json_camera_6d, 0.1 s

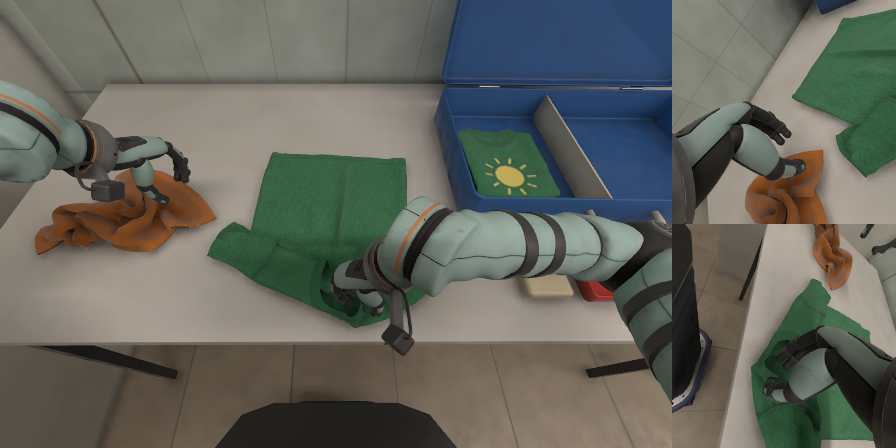R 38 121 439, 22 67 71, -82 -27 50, 31, tips 13 18 104, 18 61 105, 3 61 106. L -256 -58 461, 0 55 83, -33 79 -52, 32, tips 13 -17 104, 18 -62 105, 3 -62 105. Base. Head 0 44. Camera 496, 0 -55 -83
{"right": {"position": [0.038, 0.121, 0.439], "rotation": [-0.529, 0.690, -0.494, -0.821, -0.268, 0.504], "gripper": 0.031, "thumb": [0.013, 0.018, 0.104], "index": [0.018, 0.061, 0.105], "middle": [0.003, 0.061, 0.106]}, "left": {"position": [-0.256, -0.058, 0.461], "rotation": [0.943, 0.277, -0.184, -0.332, 0.787, -0.519], "gripper": 0.032, "thumb": [0.013, -0.017, 0.104], "index": [0.018, -0.062, 0.105], "middle": [0.003, -0.062, 0.105]}, "base": [0.000, 0.000, 0.000], "head": [-0.002, 0.769]}

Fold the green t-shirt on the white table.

{"right": {"position": [0.043, 0.118, 0.439], "rotation": [-0.536, 0.683, -0.496, -0.819, -0.277, 0.503], "gripper": 0.034, "thumb": [0.013, 0.015, 0.104], "index": [0.018, 0.064, 0.105], "middle": [0.003, 0.064, 0.106]}, "left": {"position": [-0.248, -0.053, 0.462], "rotation": [0.943, 0.277, -0.185, -0.333, 0.788, -0.519], "gripper": 0.034, "thumb": [0.013, -0.015, 0.104], "index": [0.018, -0.064, 0.105], "middle": [0.003, -0.064, 0.105]}, "base": [0.000, 0.000, 0.000], "head": [-0.002, 0.768]}
